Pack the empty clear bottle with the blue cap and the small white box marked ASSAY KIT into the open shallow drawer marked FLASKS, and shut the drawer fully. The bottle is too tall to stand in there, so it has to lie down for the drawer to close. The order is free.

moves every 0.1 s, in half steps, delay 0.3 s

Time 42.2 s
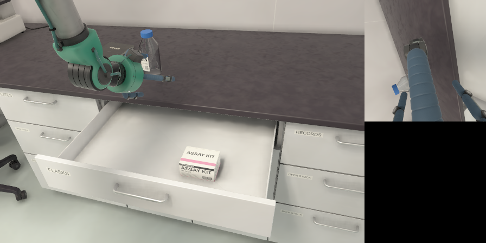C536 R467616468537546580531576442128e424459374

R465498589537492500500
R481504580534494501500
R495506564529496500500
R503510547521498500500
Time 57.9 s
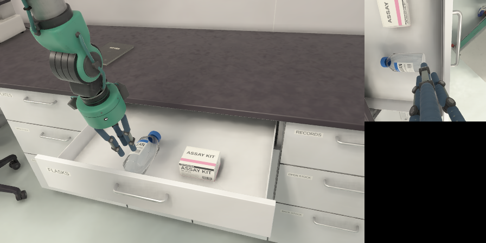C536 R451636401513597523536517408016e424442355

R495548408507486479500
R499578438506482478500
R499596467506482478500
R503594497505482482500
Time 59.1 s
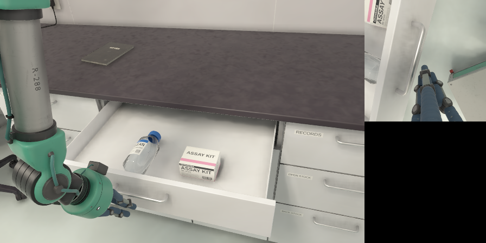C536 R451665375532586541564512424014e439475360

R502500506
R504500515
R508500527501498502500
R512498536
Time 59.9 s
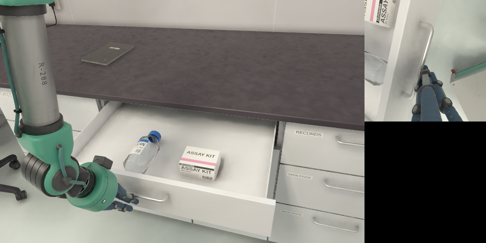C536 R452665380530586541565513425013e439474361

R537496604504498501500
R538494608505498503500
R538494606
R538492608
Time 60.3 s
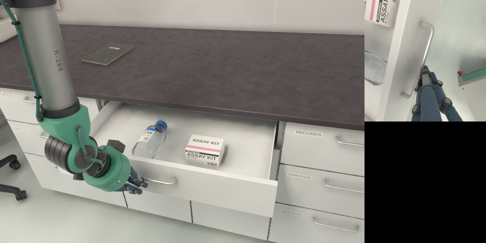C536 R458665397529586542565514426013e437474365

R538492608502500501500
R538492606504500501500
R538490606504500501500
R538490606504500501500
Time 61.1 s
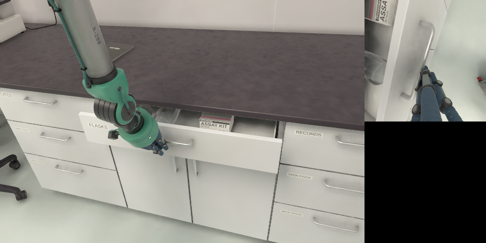C536 R472666437526586543566517427012e437478377

R525488566504500501500
R521488559
R517488547
R515488539
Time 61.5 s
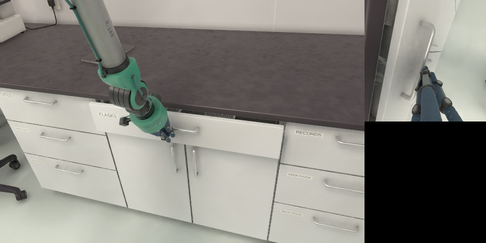C536 R477666452525586544567517427012e437481382

R512488530
R511488524
R509488518
R509488516
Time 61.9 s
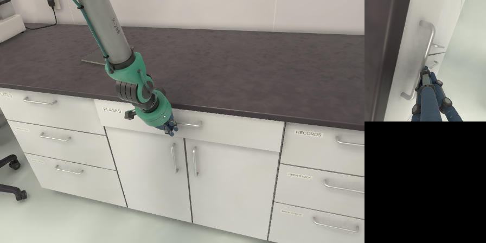C536 R479666459525586544567518428012e438483384

hold
hold
hold
R508488512
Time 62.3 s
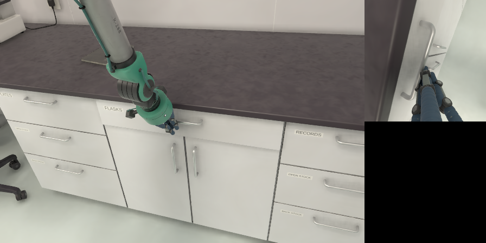C536 R480666461525586545567518428012e438484385

R508488514
R509488518
R509488518
R509488518
R509488516
R509488518
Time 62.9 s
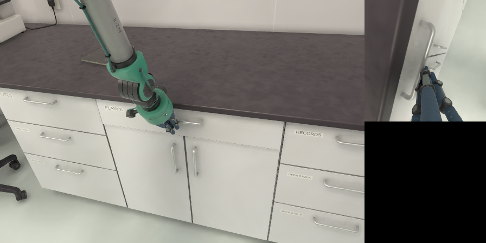C536 R480666461525586545567518428012e438484385

R509488518
R509488518
R510488522
R511488524
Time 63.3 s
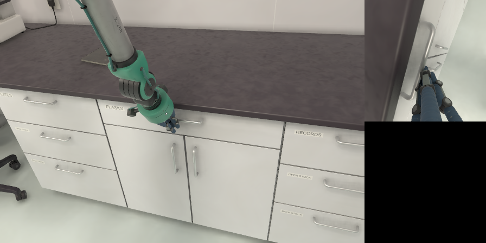C536 R480666463525586545567518428012e438485386

R500500500500500500500
hold
hold
hold
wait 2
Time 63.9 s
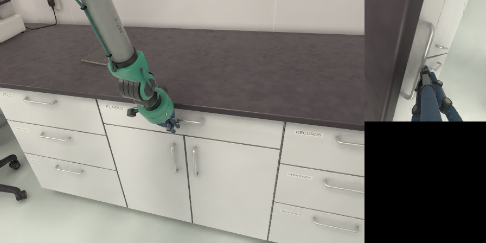C536 R480666463525586545567519428013e438485386

R495496483
R487494462500502500540
R480486437500502500540
R477474425500502500540
R474458422500502500540
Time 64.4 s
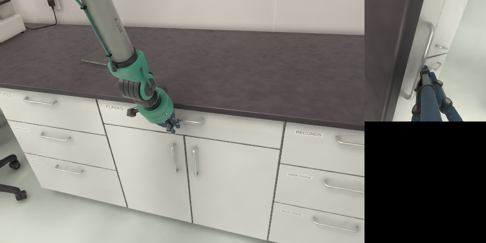C536 R480666462525586545567519428014e438484385

R476446428500502500540
R479446439498502501540
R484452449498502501540
R488462464498502501540
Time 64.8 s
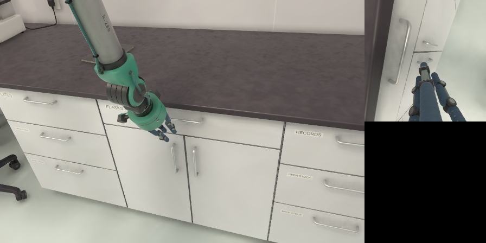C536 R475660447525586545566519427039e436476378

R491472474498502501534
R496486487
R499496496
hold
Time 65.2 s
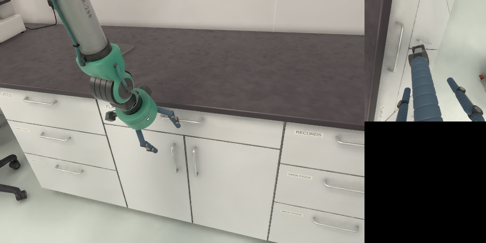C536 R471650436526586544565519426110e433465370

hold
hold
hold
hold
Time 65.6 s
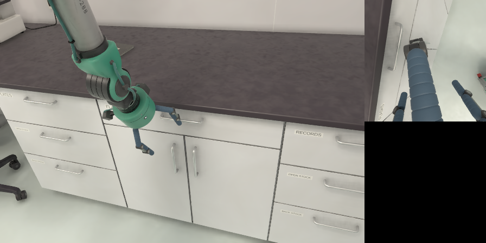C536 R471649434526586544564518426128e432463368

hold
hold
hold
hold
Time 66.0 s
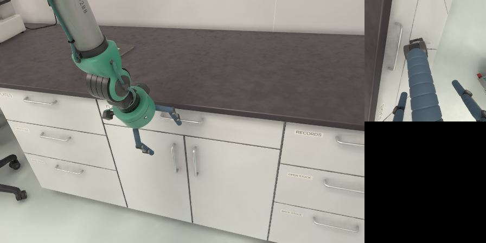C536 R471649434526586544564518426128e432463368

hold
hold
hold
hold
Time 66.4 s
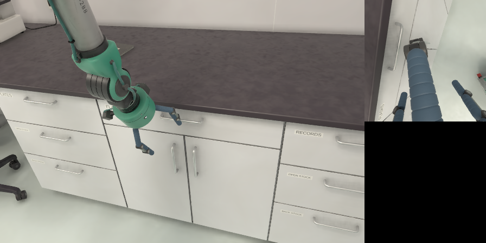C536 R471649434526586544564518426128e432463368

done
